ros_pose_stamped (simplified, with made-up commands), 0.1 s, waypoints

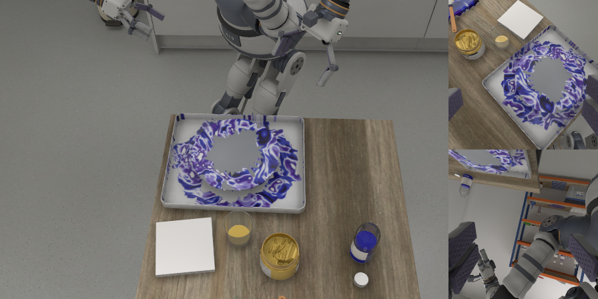R 348 -17 292, -43 80 -42, -81 -55 -22, 98. L 257 460 386, 58 -3 -81, 3 -100 6, 120. Camera 886 1008 1194, -35 -49 -80, -76 65 -6
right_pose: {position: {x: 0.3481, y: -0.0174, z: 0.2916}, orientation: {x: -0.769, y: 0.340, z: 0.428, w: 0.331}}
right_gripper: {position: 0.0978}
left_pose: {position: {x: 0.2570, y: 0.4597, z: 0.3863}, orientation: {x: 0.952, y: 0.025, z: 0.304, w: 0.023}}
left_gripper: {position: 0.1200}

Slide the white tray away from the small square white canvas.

right_pose: {position: {x: 0.3621, y: 0.0026, z: 0.2729}, orientation: {x: -0.821, y: 0.285, z: 0.376, w: 0.322}}
right_gripper: {position: 0.0767}
left_pose: {position: {x: 0.2571, y: 0.4598, z: 0.3861}, orientation: {x: 0.952, y: 0.025, z: 0.304, w: 0.024}}
